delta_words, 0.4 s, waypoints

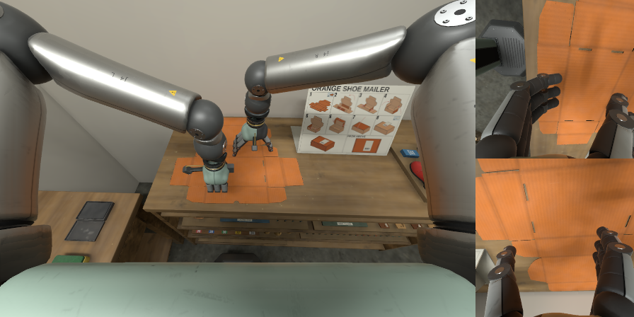R 60 494 422, 1 100 7, -100 1 -1, 126, tips 0 -75 145, 23 74 147, 0 74 147, -23 74 147. L -65 507 268, -1 100 7, 0 -7 100, 79, tips 0 98 131, 23 2 141, 0 2 141, -23 2 141. Base. Head 0 53. Camera 596, 0 80 60, 100 0 0

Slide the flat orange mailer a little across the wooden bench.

R left 6 down 60 away 32i500500500m500500500r500500500 L close 4t500501500i500505493m500505493r500505493
